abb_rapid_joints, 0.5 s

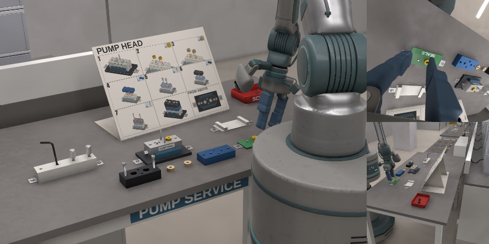R joints 15 40 123 31 28 -60, 437 -43 59, -7 27 -96, -27 92 28, 36. Torso joints 253. Base. Camera -852 577 675, 88 -26 -39, -30 -95 -3
MoveAbsJ [14.6,39.8,123.4,31.2,28.4,-59.7], vmax, fine, tool0;
g_MoveTo 36.0;
Set_torso [252.5];
Set_base [0.0,0.0,0.0];

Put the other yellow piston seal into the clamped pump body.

MoveAbsJ [8.0,42.0,117.4,10.2,36.2,-78.1], vmax, fine, tool0;
Set_base [0.1,0.0,0.0];
